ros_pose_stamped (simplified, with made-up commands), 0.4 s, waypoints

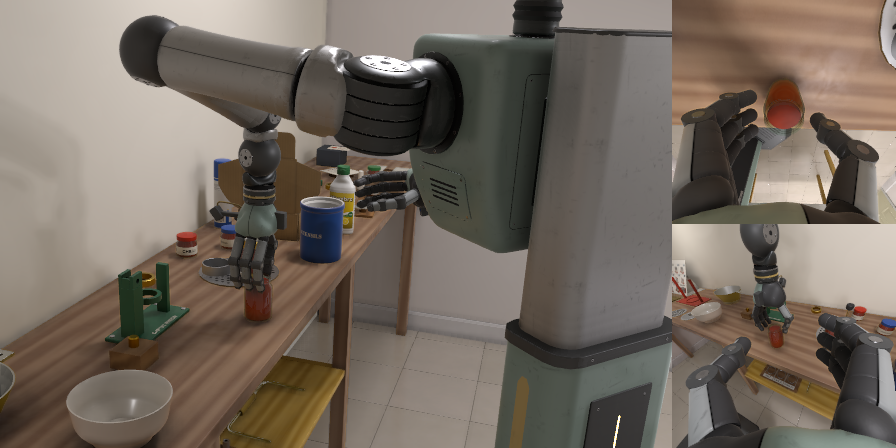R 454 -6 225, 30 93 -20, 95 -31 0, 78, tips 0 -49 145, 23 47 146, 0 47 146, -23 47 146. L 485 215 88, 0 0 -100, 67 -74 0, 62, tips 0 40 144, 23 -39 146, 0 -39 146, -23 -39 146. Base. Camera -691 735 590, 83 -48 -29, -49 -87 4
right_pose: {position: {x: 0.4542, y: -0.0060, z: 0.2253}, orientation: {x: -0.626, y: -0.457, z: -0.512, w: 0.370}}
right_gripper: {position: 0.0781}
right_thumb: {thumb_x: 0.0000, thumb_y: -0.0489, thumb_z: 0.1451}
right_index: {index_x: 0.0230, index_y: 0.0466, index_z: 0.1464}
right_middle: {middle_x: 0.0000, middle_y: 0.0469, middle_z: 0.1464}
right_ring: {ring_x: -0.0230, ring_y: 0.0469, ring_z: 0.1463}
left_pose: {position: {x: 0.4854, y: 0.2151, z: 0.0880}, orientation: {x: -0.934, y: -0.358, z: 0.001, w: 0.001}}
left_gripper: {position: 0.0616}
left_thumb: {thumb_x: 0.0000, thumb_y: 0.0402, thumb_z: 0.1443}
left_index: {index_x: 0.0230, index_y: -0.0386, index_z: 0.1462}
left_middle: {middle_x: 0.0000, middle_y: -0.0390, middle_z: 0.1464}
left_ring: {ring_x: -0.0230, ring_y: -0.0386, ring_z: 0.1464}
base: {forward: 0.0000, left: 0.0000, turn_left: 0.000}

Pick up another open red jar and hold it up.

right_pose: {position: {x: 0.4544, y: -0.0059, z: 0.2253}, orientation: {x: -0.626, y: -0.457, z: -0.512, w: 0.370}}
right_gripper: {position: 0.0793}
right_thumb: {thumb_x: 0.0000, thumb_y: -0.0492, thumb_z: 0.1450}
right_index: {index_x: 0.0230, index_y: 0.0470, index_z: 0.1464}
right_middle: {middle_x: 0.0000, middle_y: 0.0473, middle_z: 0.1464}
right_ring: {ring_x: -0.0230, ring_y: 0.0472, ring_z: 0.1462}
left_pose: {position: {x: 0.4855, y: 0.2151, z: 0.0881}, orientation: {x: -0.934, y: -0.358, z: 0.001, w: 0.001}}
left_gripper: {position: 0.0328}
left_thumb: {thumb_x: 0.0000, thumb_y: 0.0249, thumb_z: 0.1444}
left_index: {index_x: 0.0230, index_y: -0.0236, index_z: 0.1462}
left_middle: {middle_x: 0.0000, middle_y: -0.0235, middle_z: 0.1465}
left_ring: {ring_x: -0.0230, ring_y: -0.0231, ring_z: 0.1465}
base: {forward: -0.0001, left: 0.0000, turn_left: 0.000}
